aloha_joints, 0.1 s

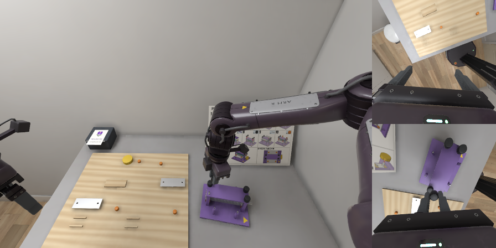R joints 108 49 -126 107 -65 5 -121, 455 -246 166, 0 0 -100, -100 6 0, 21. L joints 145 46 -140 111 -73 31 98, 453 271 351, 0 0 -100, -71 -70 1, 110. Torso joints 876. Base. Camera 137 -27 737, 73 -25 -64, -32 -95 0
[2.536, 0.803, -2.436, 1.937, -1.272, 0.543, 1.708, 1.00, 1.877, 0.851, -2.197, 1.864, -1.134, 0.081, -2.117, 0.19, 0.876, 0.000, 0.000, 0.000]

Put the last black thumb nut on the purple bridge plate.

[2.536, 0.804, -2.436, 1.937, -1.272, 0.543, 1.708, 1.00, 1.887, 0.829, -2.214, 1.902, -1.117, 0.073, -2.335, 0.11, 0.876, 0.000, 0.000, 0.000]
